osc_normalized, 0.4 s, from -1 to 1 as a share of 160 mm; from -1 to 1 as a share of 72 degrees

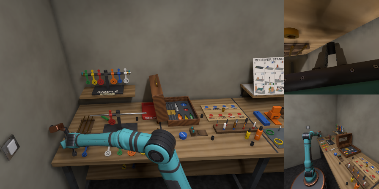R 830 472 47, 78 18 -60, -24 97 -2, 19. Base. Camera -215 454 939, 74 -42 -52, -51 -86 -4

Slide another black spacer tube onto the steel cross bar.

[-0.032, -0.246, 0.198, -0.144, 0.061, -0.007, 1.00, 0.000, 0.000, 0.000]
